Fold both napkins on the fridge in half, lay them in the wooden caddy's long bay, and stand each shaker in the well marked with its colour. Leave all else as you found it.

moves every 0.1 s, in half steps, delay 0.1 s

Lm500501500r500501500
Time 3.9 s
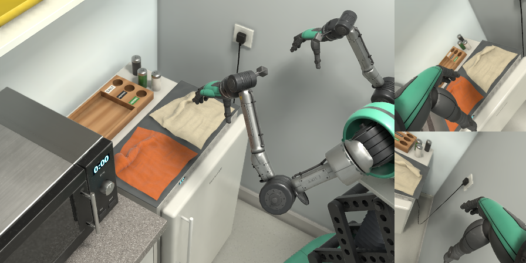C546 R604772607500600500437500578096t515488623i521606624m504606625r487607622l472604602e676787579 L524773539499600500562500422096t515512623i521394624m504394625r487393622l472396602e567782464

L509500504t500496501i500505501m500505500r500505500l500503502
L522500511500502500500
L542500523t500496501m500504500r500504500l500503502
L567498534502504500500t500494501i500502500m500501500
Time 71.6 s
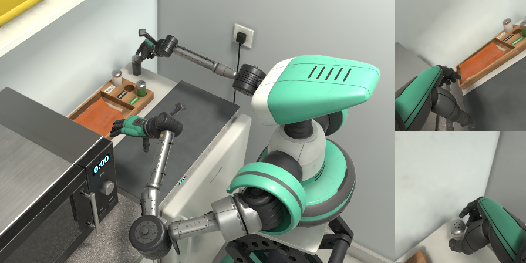C546 R452820655440580501501500600034t515514625i515580626m506544574r490540566l479539559e555785587 L459798527479597513583525449092t515507625i521400625m504400625r487399622l473401605e482780425

Ri500494500
Rt500504500i500493500
Rt500504500i500493500
Rt500504500i500493500
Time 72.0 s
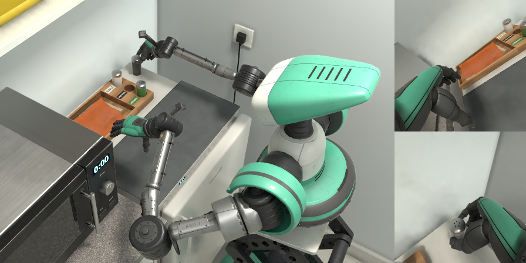C546 R452821655440580501501500600026t515517625i515574626m506544574r490540566l479539559e555785587 L459798527479597513583525449092t515507625i521400625m504400625r487399622l473401605e482780425

Rt500504500i500493500
R500496500t500501500i500496499
R500486500t501507499i501492498m500500499r500500499
R500472500t501513497i502488496m500500497r500500497l500500497
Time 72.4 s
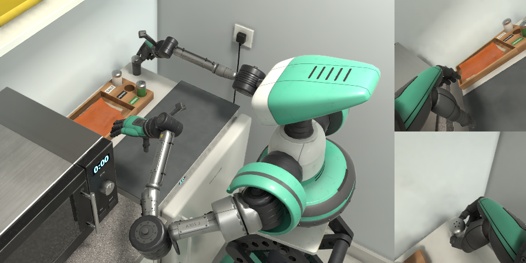C546 R452820655440580501502500600022t515519625i515568626m506544574r490540566l479539559e555785587 L459798527479597513583525449092t515507625i521400625m504400625r487399622l473401605e481780425

R500448498t501517496i502486496
R502434492t501516497m500500497r500500497
R499438475500498500500i502485496m500500497r500500497l501501498e509492514
R495454454m500500497l501501498e512504511
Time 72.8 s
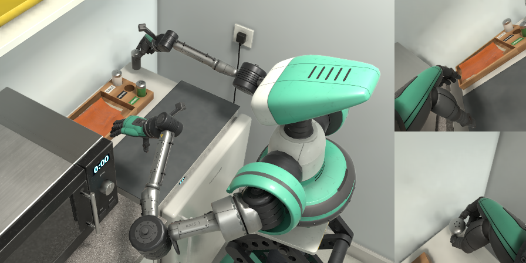C546 R452811655440580501502500600020t515521624i515568625m506544571r490540563l479539556e556783588 L459798527479597513583525449092t515507625i521400625m504400625r487399622l473401605e481780425

R493476431500494500500t502516497m500500497r500500497l501501498
R491492414498492500500m500500497r500500497l500500498
R490502406498492500500
R488504406500492500500m500500497r500501497l500500498
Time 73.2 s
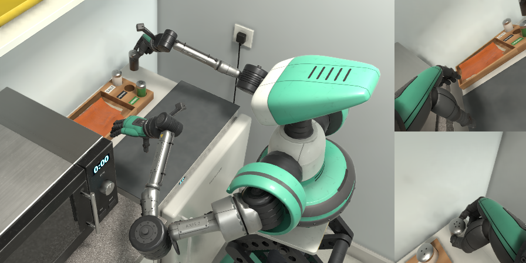C546 R450805639440580499498500600020t515521624i515567625m507544567r490540559l479540554e560789589 L459798527479597513583525449092t515507625i521400625m504400625r487399622l473401605e481780425

R490510416500494500500
R493514433500494500500m500500497l500501498
R496518460
R497516483m500501498r499501499l500501499
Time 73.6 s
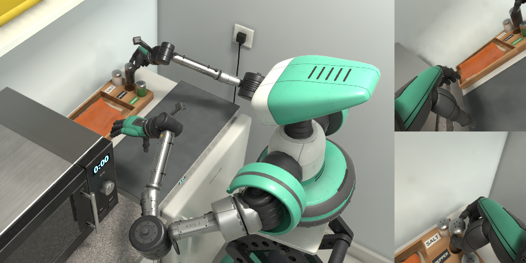C546 R448807624440580497494500600020t515521624i515567625m507544564r490541557l479541552e561793587 L459798526479597513583525449092t515507625i521400625m504400625r487399622l473401605e481780425

R499510494
hold
hold
hold
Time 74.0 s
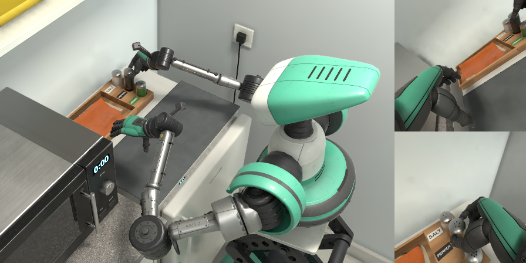C546 R448810622440580496493500600021t515521624i515567625m507545562r490542556l478542551e561795586 L459798527479597513583525449092t515507625i521400625m504400625r487399622l473401605e481780425

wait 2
R500500502
R500504502
R500508500
R500510500
R500510500
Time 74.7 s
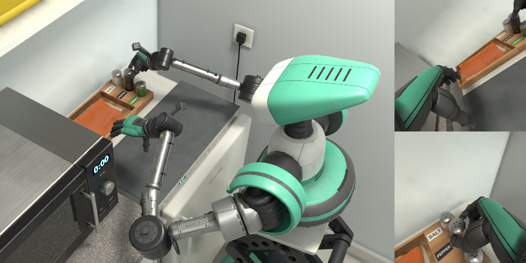C546 R448811622440580496493500600021t515521624i515567625m507545562r490542556l478542551e561795586 L459798527479597513583525449092t515507625i521400625m504400625r487399622l473401605e481780425

R500510500
R502512498
R502510498
R500510500
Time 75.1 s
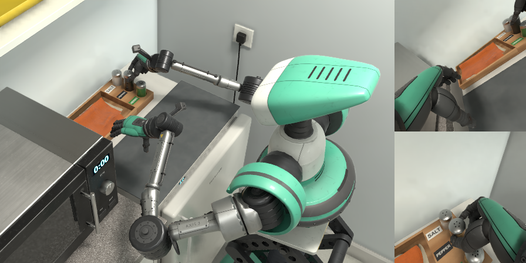C546 R448813622440580496493500600021t515521624i515567625m507545562r490542556l478542551e561796585 L459798527479597513583525449092t515507625i521400625m504400625r487399622l473401605e481780425

R500510500
R500512500
R502510500
R502510500
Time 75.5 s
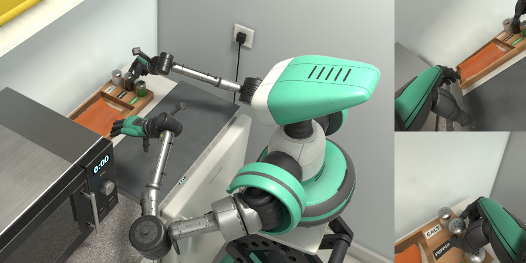C546 R448816622440580496493500600021t515521624i515567625m507545562r490542556l478542551e561797585 L459798527479597513583525449092t515507625i521400625m504400625r487399622l473401605e481780425

R500510498
R500508498
R500504498
hold
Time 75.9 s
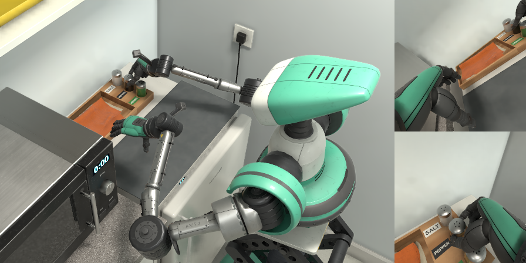C546 R448818622440580496493500600021t515521624i515567625m507545562r490542556l478542551e562797585 L459798527479597513583525449092t515507625i521400625m504400625r487399622l473401605e481780425

hold
R500498500t501510498i501490498r500501500
R500496500t500502500i500498500r500501500e501494506
Rt500499500i500501500r500499500
R502494500t500498500i500501500r500499500
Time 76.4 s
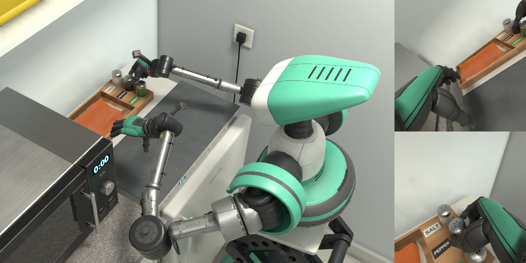C546 R448818622440580496493500600021t515520624i515568626m507545562r490542556l478542551e562797585 L459798527479597513583525449092t515507625i521400625m504400625r487399622l473401605e481780425

R500486500t500498500i500501500
R502472500t500498500i500502500
R506450499t500494500i500508500m500499503r500499502l500499501
R516434501t500490500i500513500m500499507r500501504l501497503
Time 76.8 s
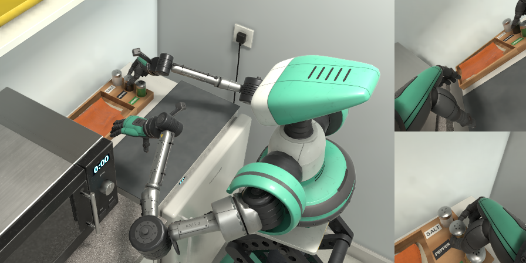C546 R448815622440580496493500600025t514518625i515570626m507545562r490541556l478542551e562796586 L459798527479597513583525449092t515507625i521400625m504400625r487399622l473401605e481780425

R539428500t501489500i501514500m500498507r500499505l501498505
R564436498t501494500m500499507
R582448498m500500505r500500502l500500502e562504537
R588458499i500501500r500500502l500500502
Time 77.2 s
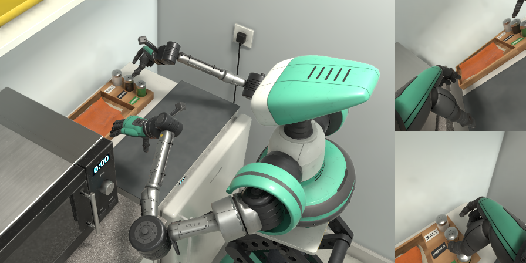C546 R455802622440580496493499600042t515507625i515585626m507543570r490540561l479539555e566795590 L459798527479597513583525449092t515507625i521400625m504400625r487399622l473401605e481780425

R572468498m500501502r500500502
R547480497r500500502
R523492498r500500502l500500502
Rr500500502
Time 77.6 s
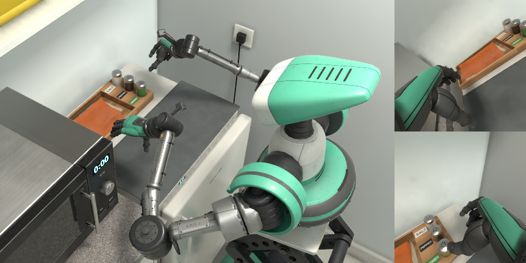C546 R470795622439579496493499600043t515507625i515586626m507544574r490541563l478539557e577796595 L459798527479597513583525449092t515507625i521400625m504400625r487399622l473401605e481780425

R502500500r500500502
Rl501500501
hold
hold
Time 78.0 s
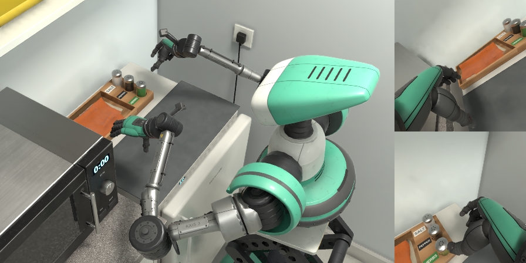C546 R471795622440580496493500600043t515507625i515586626m507544574r490541566l478539559e578796596 L459798527479597513583525449092t515507625i521400625m504400625r487399622l473401605e481780425

hold
hold
hold
hold
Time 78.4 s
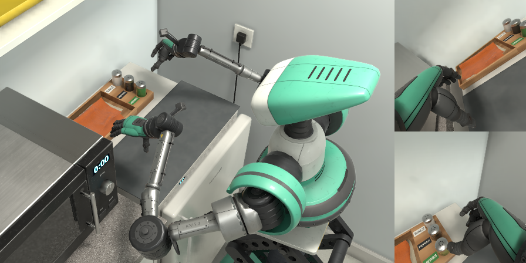C546 R471795622440580496493500600043t515507625i515586626m507544574r490541566l479539559e578796596 L459798527479597513583525449092t515507625i521400625m504400625r487399622l473401605e481780425

hold
hold
hold
hold
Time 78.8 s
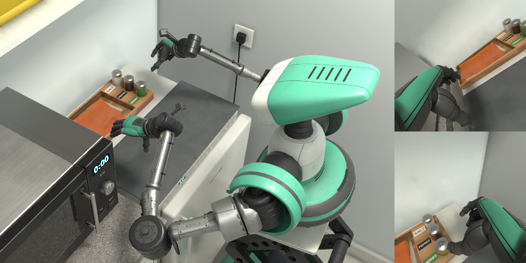C546 R471795622440580496493500600043t515507625i515586626m507544574r490541566l479539559e578796596 L459798527479597513583525449092t515507625i521400625m504400625r487399622l473401605e481780425

done
